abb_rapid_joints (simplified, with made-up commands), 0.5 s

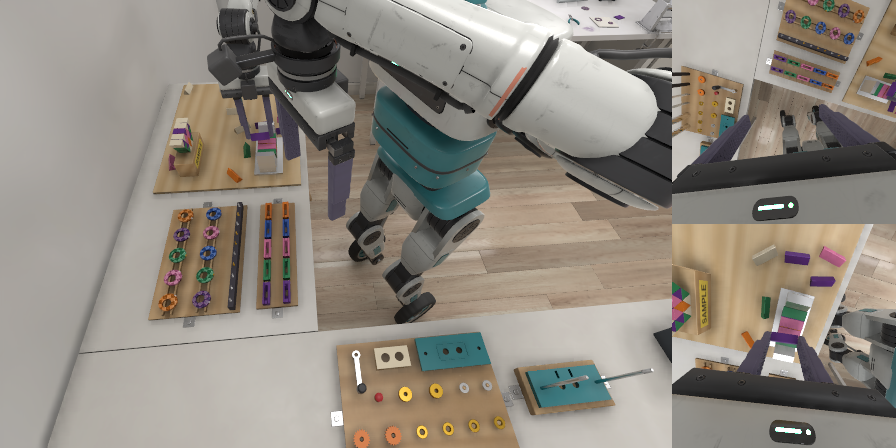R joints 113 64 -115 122 -83 79 -14, 382 -267 959, 2 4 -100, -94 34 0, 50. L joints 127 30 -99 94 -58 98 -117, 423 123 1169, 0 0 -100, 0 -100 0, 128. Torso joints 386. Base. Camera 569 419 1532, -30 -47 -83, -86 52 2
T_ROB_R: MoveAbsJ [112.5,63.9,-114.6,122.2,-83.4,78.9,-14.4], v10, fine, tool0;
T_ROB_R: g_MoveTo 49.5;
T_ROB_L: MoveAbsJ [126.9,30.0,-98.9,93.6,-57.8,98.1,-116.7], v10, fine, tool0;
T_ROB_L: g_MoveTo 128.0;
Set_torso [385.6];
Set_base [0.0,0.0,0.0];

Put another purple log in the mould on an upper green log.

T_ROB_R: MoveAbsJ [111.6,60.1,-115.5,123.2,-84.5,75.8,-4.7], v60, fine, tool0;
T_ROB_R: g_MoveTo 46.1;
T_ROB_L: MoveAbsJ [126.9,30.1,-98.9,93.5,-57.8,98.1,-116.8], v10, fine, tool0;
Set_base [-0.2,0.0,0.0];
